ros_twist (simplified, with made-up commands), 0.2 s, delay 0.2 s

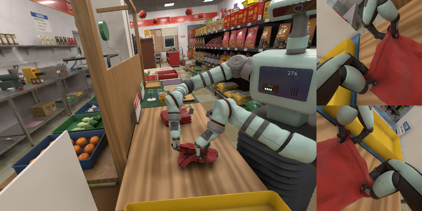R 552 -139 908, -8 -5 -100, 63 77 -9, 1, tips 14 34 103, 16 48 105, 4 48 104. L 499 -37 908, -8 -4 -100, -100 -1 8, 1, tips 11 -34 102, 14 -48 105, 3 -47 104. Base. Camera 842 330 1333, -39 -84 -37, -89 45 -10

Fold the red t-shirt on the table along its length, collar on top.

right_twist: {linear: {x: 0.000, y: 0.000, z: 0.000}, angular: {x: 0.00, y: 0.00, z: 0.00}}
right_gripper: {position: 0.000}
right_thumb: {thumb_x: 0.000, thumb_y: 0.000, thumb_z: 0.000}
right_index: {index_x: 0.000, index_y: 0.000, index_z: 0.000}
right_middle: {middle_x: 0.000, middle_y: 0.000, middle_z: 0.000}
left_twist: {linear: {x: 0.000, y: 0.000, z: 0.000}, angular: {x: 0.00, y: 0.00, z: 0.00}}
left_gripper: {position: 0.000}
left_thumb: {thumb_x: 0.000, thumb_y: 0.000, thumb_z: 0.000}
left_index: {index_x: 0.000, index_y: 0.000, index_z: 0.000}
left_middle: {middle_x: 0.000, middle_y: 0.000, middle_z: 0.000}
cmd_vel: {linear: {x: 0.000, y: 0.000}, angular: {z: 0.00}}
